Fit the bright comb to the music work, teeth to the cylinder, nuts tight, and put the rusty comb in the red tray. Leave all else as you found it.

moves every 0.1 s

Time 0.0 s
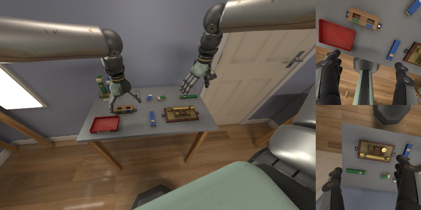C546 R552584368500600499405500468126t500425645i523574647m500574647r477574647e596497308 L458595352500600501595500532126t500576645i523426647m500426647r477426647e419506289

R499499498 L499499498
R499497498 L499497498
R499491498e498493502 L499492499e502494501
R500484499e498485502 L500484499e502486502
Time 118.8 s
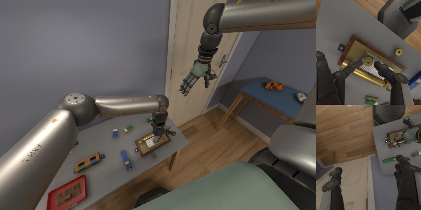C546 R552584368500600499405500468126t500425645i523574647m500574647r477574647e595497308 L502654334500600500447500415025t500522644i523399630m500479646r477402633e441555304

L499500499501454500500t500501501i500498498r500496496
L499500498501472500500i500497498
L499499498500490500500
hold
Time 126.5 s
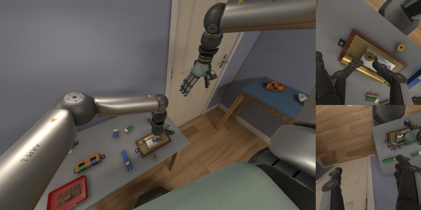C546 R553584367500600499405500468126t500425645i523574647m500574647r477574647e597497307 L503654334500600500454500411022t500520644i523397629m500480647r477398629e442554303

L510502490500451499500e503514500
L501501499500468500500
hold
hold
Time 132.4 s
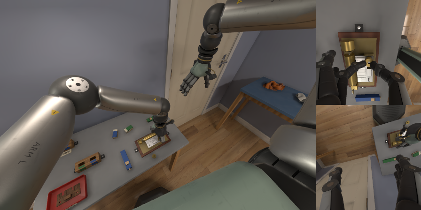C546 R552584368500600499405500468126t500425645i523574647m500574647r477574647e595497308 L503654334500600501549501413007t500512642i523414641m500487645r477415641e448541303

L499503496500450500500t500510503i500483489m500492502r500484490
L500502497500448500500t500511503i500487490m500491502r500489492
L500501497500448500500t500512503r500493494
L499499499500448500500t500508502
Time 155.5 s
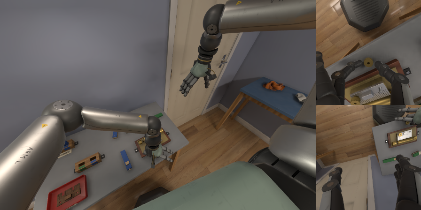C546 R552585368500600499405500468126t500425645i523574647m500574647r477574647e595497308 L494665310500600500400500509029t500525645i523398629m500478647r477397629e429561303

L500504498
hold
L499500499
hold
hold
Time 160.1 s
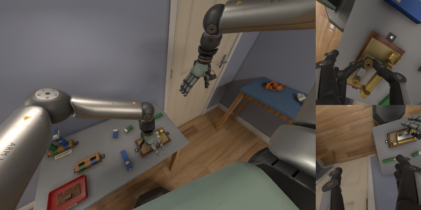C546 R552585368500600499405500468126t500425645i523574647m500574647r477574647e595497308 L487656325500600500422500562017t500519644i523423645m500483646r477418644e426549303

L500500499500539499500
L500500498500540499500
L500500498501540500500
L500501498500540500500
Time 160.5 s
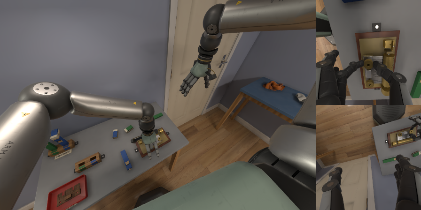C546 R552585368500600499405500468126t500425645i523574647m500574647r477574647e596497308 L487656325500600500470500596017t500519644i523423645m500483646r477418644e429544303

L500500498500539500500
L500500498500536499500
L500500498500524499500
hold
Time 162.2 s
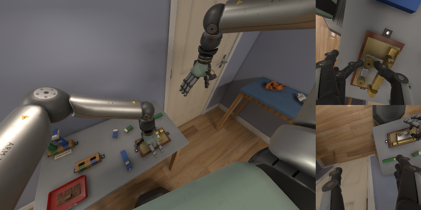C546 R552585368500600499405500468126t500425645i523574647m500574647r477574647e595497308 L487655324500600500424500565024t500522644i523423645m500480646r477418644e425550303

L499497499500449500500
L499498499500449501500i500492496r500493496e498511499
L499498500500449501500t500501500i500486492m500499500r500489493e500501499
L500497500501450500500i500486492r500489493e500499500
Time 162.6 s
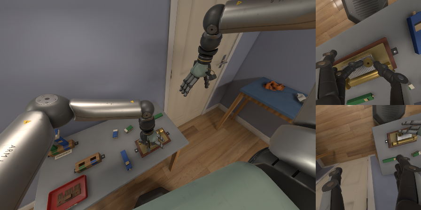C546 R552585368500600499405500468126t500425645i523574647m500574647r477574647e596497308 L487654325500600500400500493024t500522644i523417642m500480646r477413641e424554302

L500498499501449500500i500487492r500490493e500499500
L499499499500448500500i500490493r500490492e502500501
L499500499500449500500i500492494r500491493e503497501
L499500499500449500500i500493495
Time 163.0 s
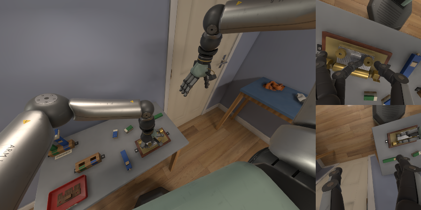C546 R552585368500600499405500468126t500425645i523574647m500574647r477574647e596497308 L487655325500600500427500431025t500523644i523404634m500479646r477403634e424553302

L499500499500450500500i500495496e499511500
L499500499500453500500i500497497
L499499498500471500500r500499499
L499499498500490500500i500496497
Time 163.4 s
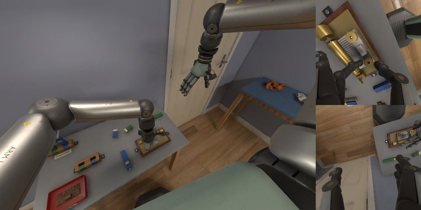C546 R552584368500600499405499468126t500425645i523574647m500574647r477574647e595497308 L487654325500600500489500401026t500523644i523401632m500479646r477398630e423557302

Li500496496
hold
L500499499m500501500
Lt500496500i500497497m500504500
L500499499
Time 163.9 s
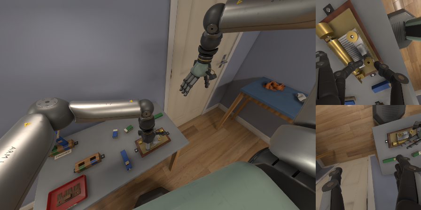C546 R552584368500600499405500468126t500425645i523574647m500574647r477574647e595497308 L487654325500600500493500400024t500522644i523401633m500480646r477397629e423557302

L500499499501501500500m500504500
L500499499501502500500t500497501m500504500
Lt500497501m500499500
L500500498500502500500t500497499i500497497m500506498r500501501
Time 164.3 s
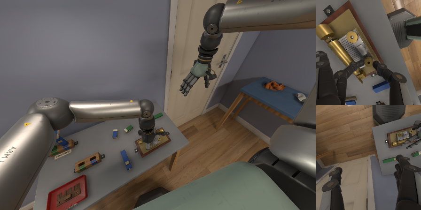C546 R552584368500600499405500468126t500425645i523574647m500574647r477574647e595497308 L487654325500600500491500400019t500520645i523401633m500483647r477397629e423557302

L500500498500507500500t500496498i500499499m500508497r500504503
L500500499500515500500t500495498i500501500m500510497r500505504
L500500499500531500500r500505504e504489501
L500500498500546500500i500499499r500506504
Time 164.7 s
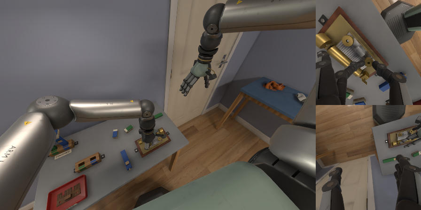C546 R552585368500600499405500468126t500425645i523574647m500574647r477574647e596497308 L487654325500600500465500406015t500518644i523405636m500485646r477402633e424555302

L500500498500553500500i500498498r500505504
L499501498500554500500m500506498r500504503e506487501
L499502498500556499500
L499502498499554500500e508484501
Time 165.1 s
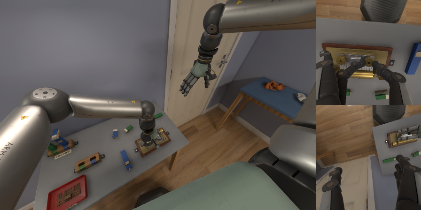C546 R552584368500600499405499468126t500425645i523574647m500574647r477574647e595497308 L487654325500600501408500461013t500517644i523407637m500486645r477406636e426548303

L499502498500554500500
L499502498500554500500
L499502498500554500500e510483500
L499502498500556500500
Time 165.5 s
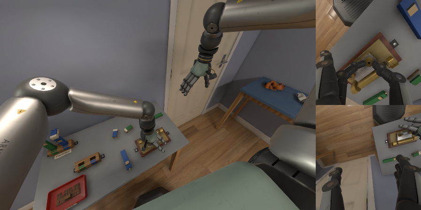C546 R552584368500600499405500468126t500425645i523574647m500574647r477574647e595497308 L487653325500600500405500530013t500517644i523408638m500486645r477407636e430540303

L499502498500556500500
L499502498500554500500
L499502498500555500500e506494500
L499502498500554500500e500503501
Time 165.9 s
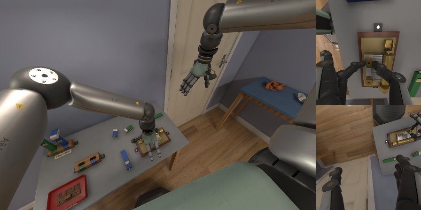C546 R552584368500600499405500468126t500425645i523574647m500574647r477574647e595497308 L487654325500600500469499595013t500517644i523408638m500486645r477407636e434535302

L499502499500555499500e498506501
L499502499500556499500e499501500
L499502498500555500500e502504501
L500502498500555500500e504504501
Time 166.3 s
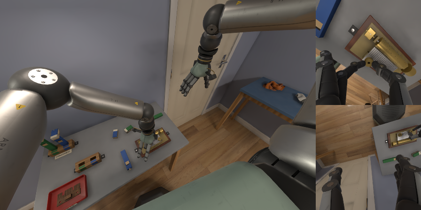C546 R552585368500600499405500468126t500425645i523574647m500574647r477574647e595497308 L487654325500600500549500587013t500517644i523408638m500486645r477407636e433535303

L500502499500554500500e501501500
L500502499500555500500e500506501
L500502499500555500500e500504501
L500502498500554499500e502503501
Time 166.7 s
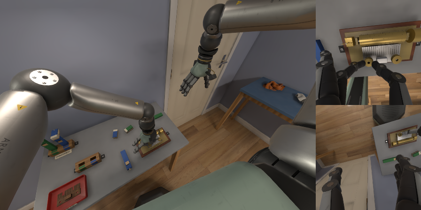C546 R552585368500600499405500468126t500425645i523574647m500574647r477574647e595497308 L487654325500600500597500524013t500517644i523408638m500486645r477407636e433536303

L500502498500555499500e500501500
L500502499500555500500e500502500
L500502498500555500500e502505501
L500502498500554500500
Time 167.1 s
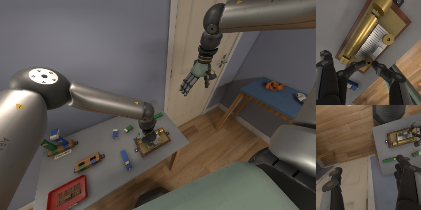C546 R552584368500600499405500468126t500425645i523574647m500574647r477574647e595497308 L487654325500600500583500444013t500517644i523408638m500486645r477407636e433535302

L500502498500555500500
L500502498500552500500t500496499m500505500r500501501
L500502498500532500500
hold
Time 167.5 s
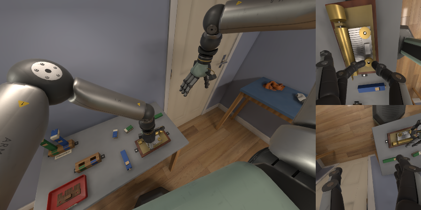C546 R552585368500600499405500468126t500425645i523574647m500574647r477574647e595497308 L487654325500600501529501404013t500517644i523408638m500486646r477407637e438530302

Lt500497499m500507498
hold
Li500496497m500506498
L500502497500498499500t500499500m500503499r500498498
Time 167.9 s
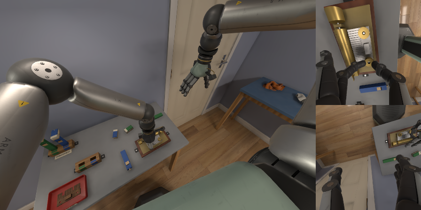C546 R552585368500600499405500468126t500425645i523574647m500574647r477574647e595497308 L487654325500600501528501404012t500517644i523408638m500487646r477408637e438530302

L500502497500493499500t500502500i500490492m500498500r500493495
L500502498499475500500t500505501i500492493m500494501r500490492
L499502498499456500500t500505501i500493494m500494501
L499502498500447500500t500505501i500496496m500494501
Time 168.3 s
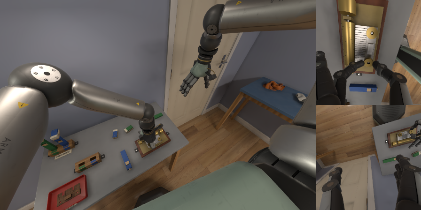C546 R552585368500600499405500468126t500425645i523574647m500574647r477574647e595497308 L487655325500600500560500420020t500520645i523400631m500481646r477400631e435533302

L499500498500445500500r500497497
L499498498500444500500m500499500
L499498498500445501500t500501500m500501500
L499498498500446501500t500499500
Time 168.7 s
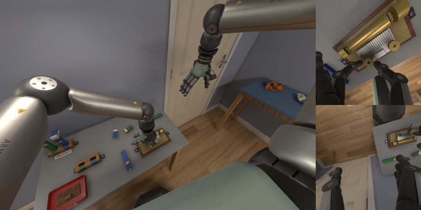C546 R552585368500600499405500468126t500425645i523574647m500574647r477574647e596497308 L487655325500600500600500490026t500523645i523398629m500479647r477400631e429541303

L500498499500445500500t500499500
L499498500501446500500
L497498505501445501500
L494499508501444501500
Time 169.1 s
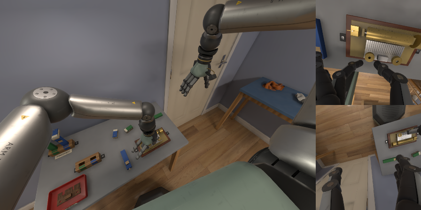C546 R552585368500600499405499468126t500425645i523574647m500574647r477574647e595497309 L488655323501600498582500557025t500522645i523397629m500480647r477400631e425550304

L491500510502443502500
L494502505501444501500e497512499
L499502499500444501500e502505500
L502499497500445500500e501503500
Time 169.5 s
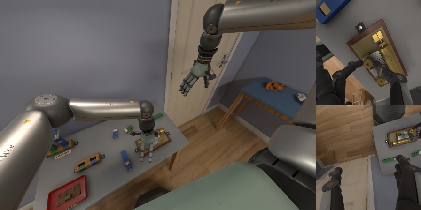C546 R552584368500600499405500468126t500425645i523574647m500574647r477574647e596497307 L487654324500600500501500600023t500521645i523397629m500480647r477400631e424553302

L502498497501445500500e502500501
L501499498500445501500e502502500
L499500499500446500500e502501501
L499499500500446500500e501499500
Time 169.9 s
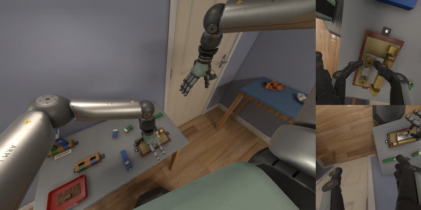C546 R552584368500600499405499468126t500425645i523574647m500574647r477574647e595497308 L487655325500600500434500575024t500522645i523397629m500480647r477400631e424554303

L499498499500445500500e503495501
L500497498500445500500e501498500
L500497499500445500500e499499499
L499499499500446500500e501502501
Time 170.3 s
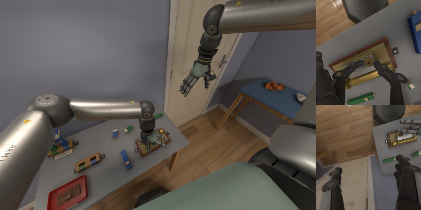C546 R552585368500600499405500468126t500425645i523574647m500574647r477574647e596498308 L487655325500600500400500492024t500522645i523397629m500480647r477400631e424554302

L499499500500446500500e500501500
L499500499500446500500e500503500
L499500499500445500500e501498500
L499501499500445500500
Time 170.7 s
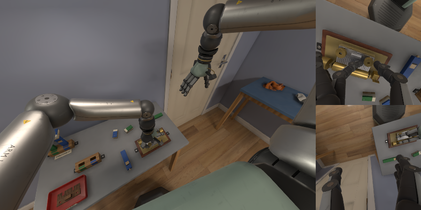C546 R552585368500600499405500468126t500425645i523574647m500574647r477574647e596497308 L487655325500600500438500422024t500522645i523397629m500480647r477400631e424554302

L499500499500448500500
L499500498500469500500
hold
hold
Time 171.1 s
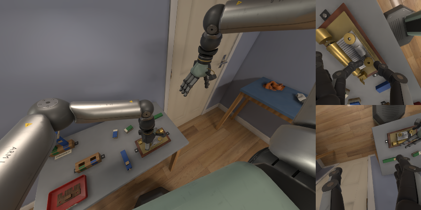C546 R552585368500600499405500468126t500425645i523574647m500574647r477574647e596497308 L487655325500600500483500402024t500522645i523397629m500480647r477400631e423558302

L500500498500500500500
hold
Lt500498500m500502500r500498498
L500499499501501500500t500495500m500505500
L500499499501502500500t500495500
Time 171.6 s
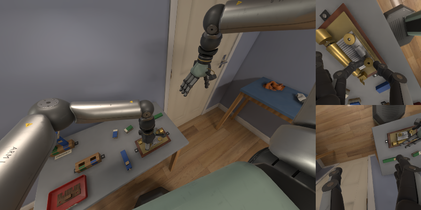C546 R552585368500600499405500468126t500425645i523574647m500574647r477574647e596497308 L487655325500600500482500402020t500520645i523397629m500482647r477400632e423558302

L500499499500502500500t500496499i500501501m500505498
L500499499500503500500t500492497i500504503m500512495r500501500
L500499498500507500500t500488495i500506505m500519492r500504503e503495501
L500499498500515500500i500506505m500516493r500506505
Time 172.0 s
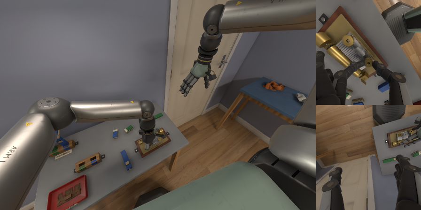C546 R552585368500600499405500468126t500425645i523574647m500574647r477574647e596498308 L488655325500600500473500404012t500516644i523401632m500487645r477405636e423557302

L500500498500531500500t500493498i500506505m500510497
L499501498500546500500t500498500i500506505m500505499
L499502498500554500500t500499500i500507505m500507498r500499499e507484502
L499502498500555500500t500498499i500507504m500508497
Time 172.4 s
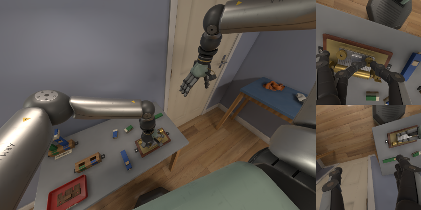C546 R552585368500600499405500468126t500425645i523574647m500574647r477574647e596497308 L488654325500600500418500443007t500513643i523409638m500488645r477408638e425551303

L499503498500556500500
L499503498500555500500t500496499i500505503m500510496r500499499
L499503498500555500500t500495499i500505503m500511496r500499499e511483501
L499503498500555500500t500494498m500512495r500499499
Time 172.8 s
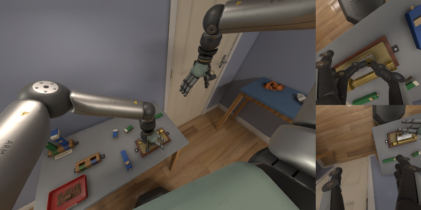C546 R552585368500600499405500468126t500425645i523574647m500574647r477574647e595498308 L488655325500600500402500521007t500513643i523415641m500488645r477412640e429544303

L499503499500555500500t500493497i500505503m500513494
L499503499500556499500i500505503m500514494r500498499
L499503499500556499500
L500503499500555500500e508494500
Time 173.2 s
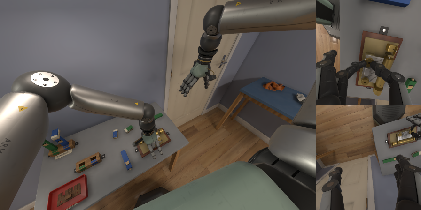C546 R552585368500600499405500468126t500425645i523574647m500574647r477574647e596498309 L487655325500600500450500587007t500514643i523420644m500488645r477411640e432537303

L500503499500554500500e504500500
L500503500500555500500e503500500
L501503499500555499500e502504501
L501503499500556499500e503503501
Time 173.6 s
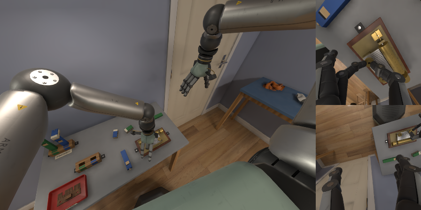C546 R552585368500600499405500468126t500425645i523574647m500574647r477574647e596498308 L487655325500600500529500596007t500513642i523420645m500488645r477410640e433536303

L501503499500556499500e503504501
L502503499500555500500e501506501
L502503499500556500500e501506501
L502503498500556499500e502502500
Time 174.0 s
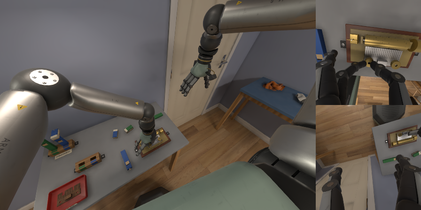C546 R552585368500600499405500468126t500425645i523574647m500574647r477574647e596497308 L487654325499600501590500543007t500513642i523420645m500488645r477410640e433536303

L502503498499555499500e503504501
L502503498499556500500e500504501
L502503497500555499500e500505501
L502503497500556499500e501505501
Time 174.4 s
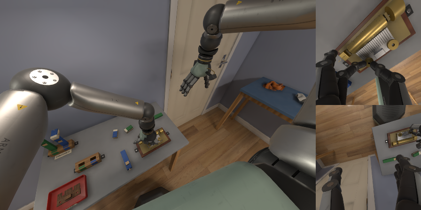C546 R552585368500600499405500468126t500425645i523574647m500574647r477574647e596497308 L487654325500600501593501463007t500513642i523420645m500488645r477410640e433535302

L502503497500555499500e503500500
L501503497500555500500
L501503496499556500500
L501503496499552500500
